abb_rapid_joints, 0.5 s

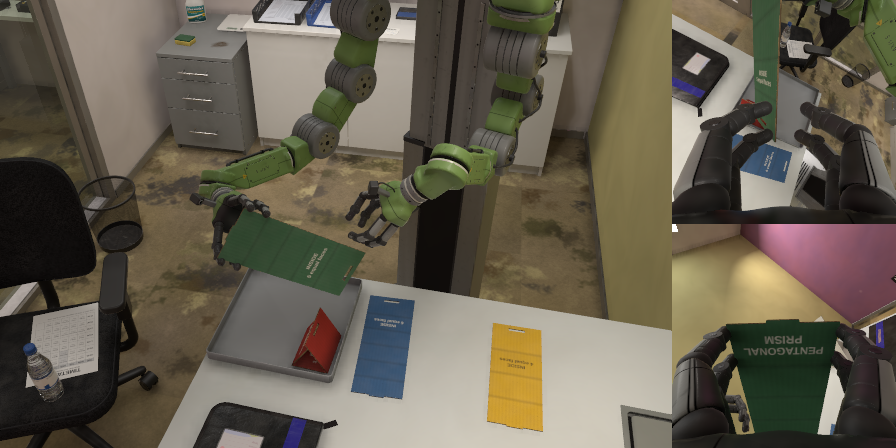R joints 14 12 23 62 120 -81 80, 679 -106 409, 56 81 16, 57 -24 -79, 113, tips 19 -65 148, 18 64 148, -18 64 147, -18 -65 147. L joints 3 -30 78 74 85 -124 102, 494 54 370, 27 -64 -71, -74 -61 27, 30, tips 18 25 146, 18 -21 145, -18 -21 146, -18 21 146. Torso joints 830. Base. Camera 1363 602 1250, -63 -44 -64, -55 83 -2
T_ROB_R: MoveAbsJ [13.8,12.1,23.1,61.7,120.2,-81.1,80.1], vmax, fine, tool0;
T_ROB_R: g_MoveTo 113.3;
T_ROB_R: Set_thumb [18.7,-65.3,147.7];
T_ROB_R: Set_index [18.4,64.0,147.8];
T_ROB_R: Set_middle [-18.4,64.0,147.5];
T_ROB_R: Set_ring [-18.4,-65.1,147.4];
T_ROB_L: MoveAbsJ [3.1,-30.2,78.4,73.6,85.4,-124.3,101.5], vmax, fine, tool0;
T_ROB_L: g_MoveTo 30.0;
T_ROB_L: Set_thumb [18.4,25.1,145.9];
T_ROB_L: Set_index [18.4,-20.9,145.3];
T_ROB_L: Set_middle [-18.4,-20.6,145.6];
T_ROB_L: Set_ring [-18.4,20.9,145.8];
Set_torso [830.2];
Set_base [0.0,0.0,0.0];

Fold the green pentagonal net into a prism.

T_ROB_R: MoveAbsJ [13.4,12.6,22.8,62.1,119.4,-75.3,74.8], vmax, fine, tool0;
T_ROB_R: g_MoveTo 98.6;
T_ROB_R: Set_thumb [18.7,-37.7,150.3];
T_ROB_R: Set_index [18.4,23.4,148.7];
T_ROB_R: Set_middle [-18.4,21.4,147.5];
T_ROB_R: Set_ring [-18.4,-21.4,148.3];
T_ROB_L: MoveAbsJ [-3.4,-30.1,70.7,82.9,65.0,-112.1,94.1], vmax, fine, tool0;
T_ROB_L: g_MoveTo 36.1;
T_ROB_L: Set_thumb [18.4,26.2,146.6];
T_ROB_L: Set_index [18.4,-26.7,146.6];
T_ROB_L: Set_middle [-18.4,-26.4,146.8];
T_ROB_L: Set_ring [-18.4,26.4,146.6];
Set_base [0.1,0.0,0.0];
